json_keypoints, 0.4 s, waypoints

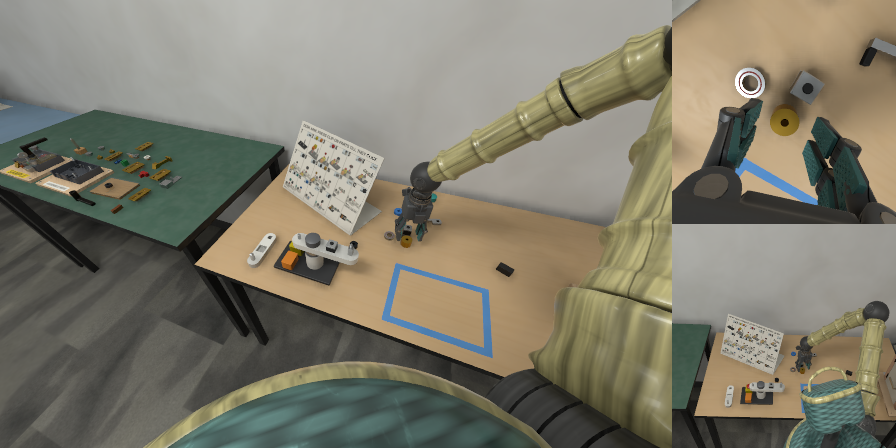R 630 -428 58, 1 0 -100, -30 -96 -1, 60. Base. Head -16 45. Camera 128 -23 697, 68 -19 -71, -27 -96 0
{"arm": {"points": [628.4, -428.8, 178.4, 641.6, -390.0, 58.7, 617.8, -466.6, 58.1]}, "base": [0.0, 0.0, 0.000], "head": [-0.278, 0.786]}

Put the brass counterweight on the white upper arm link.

{"arm": {"points": [628.1, -429.6, 165.9, 641.3, -390.8, 46.2, 617.6, -467.4, 45.6]}, "head": [-0.276, 0.786]}
